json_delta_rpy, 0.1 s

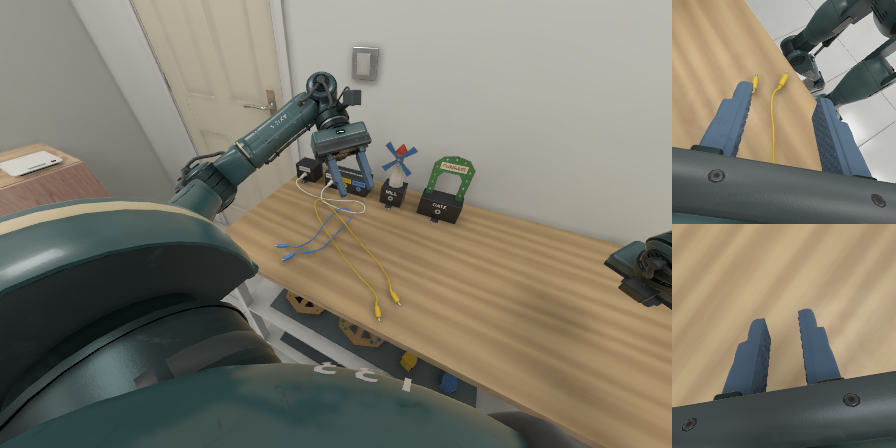R 634 -239 116, 52 -32 -80, -53 -85 -1, 24. L 410 268 250, -32 -70 -63, -87 48 -9, 48. Base. Head 40 42. Camera 93 54 495, 57 48 -67, 64 -77 0

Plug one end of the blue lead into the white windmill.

{"left": {"position": {"x": -5.0, "y": 8.2, "z": -9.5}, "rotation": {"roll": 0.8, "pitch": -0.4, "yaw": -4.2}}}
